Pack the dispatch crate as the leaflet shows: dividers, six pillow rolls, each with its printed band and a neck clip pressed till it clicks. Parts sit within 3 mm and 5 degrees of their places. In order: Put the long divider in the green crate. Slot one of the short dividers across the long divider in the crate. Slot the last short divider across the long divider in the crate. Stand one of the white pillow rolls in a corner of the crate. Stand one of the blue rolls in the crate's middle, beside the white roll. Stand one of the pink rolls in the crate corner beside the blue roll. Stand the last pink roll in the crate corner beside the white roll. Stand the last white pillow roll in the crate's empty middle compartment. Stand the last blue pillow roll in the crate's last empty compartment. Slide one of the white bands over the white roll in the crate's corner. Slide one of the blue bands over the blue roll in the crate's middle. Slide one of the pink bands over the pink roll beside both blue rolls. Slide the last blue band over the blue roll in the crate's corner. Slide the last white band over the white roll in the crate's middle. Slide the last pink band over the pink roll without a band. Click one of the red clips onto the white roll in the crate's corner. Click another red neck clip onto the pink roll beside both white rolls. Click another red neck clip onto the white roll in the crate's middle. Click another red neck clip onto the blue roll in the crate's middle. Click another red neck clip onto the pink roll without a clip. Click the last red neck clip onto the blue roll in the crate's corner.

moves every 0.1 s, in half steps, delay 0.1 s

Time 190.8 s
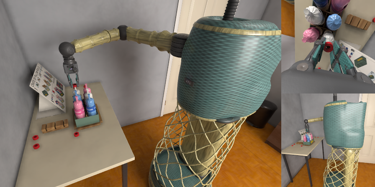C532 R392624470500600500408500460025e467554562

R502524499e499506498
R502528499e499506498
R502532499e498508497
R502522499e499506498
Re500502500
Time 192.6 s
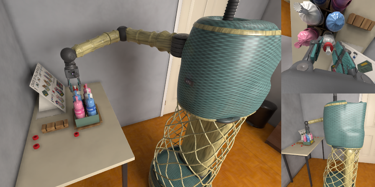C532 R392632469500600500408500460040e467556561

R499428506
R494438515
R479474541
R467512568500500500497
R462538585
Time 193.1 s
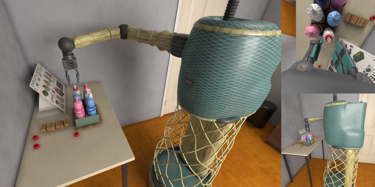C532 R389618474499600500408499460040e469552564

R459548584500500500500
R459550582e513514510
R462550585e514516512
R461552588
R460550586
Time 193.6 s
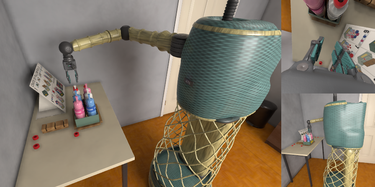C532 R378631498501600500408500460037e473555568

R460550583
R460552583
R459552584
R460550583
R460550583
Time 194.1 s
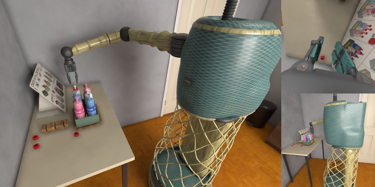C532 R366646522501600499408500460037e473558568

R460550583e481524479
R461548580e474530472
R464550578
R468546567
R477544553
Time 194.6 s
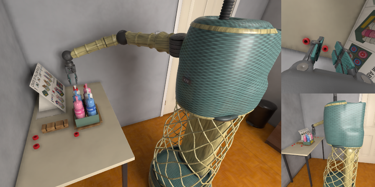C532 R353661547501600499408500460037e468563562

R489534529
R499520506
R504504492
hold
hold
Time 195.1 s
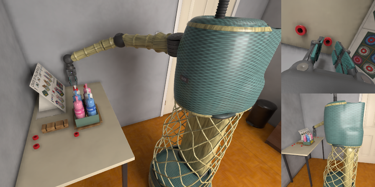C532 R349671557500600499408500460037e465565559

R507490487
hold
R510496480
R509498476
R510496470
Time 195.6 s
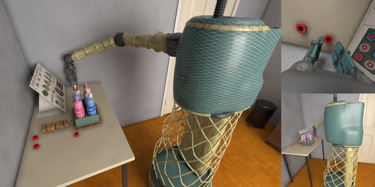C532 R348670559498600502408499462037e466564561

R512494460
R515508461488496491500
R500520490500498497500
R490520503504502499500
R494516499506500501500
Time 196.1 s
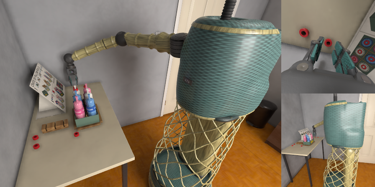C532 R351667554497600505409499460037e465565559

R499510506504500502500
hold
hold
hold
hold
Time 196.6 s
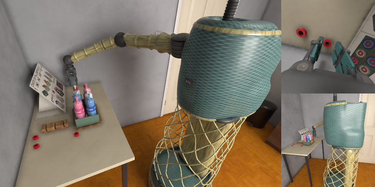C532 R350670554496600508409500460037e464567557

hold
hold
R505490494
R507490492
hold
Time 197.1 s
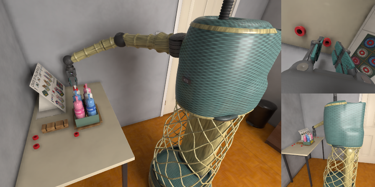C532 R349671555496600507409500460037e465566558

hold
hold
hold
hold
hold
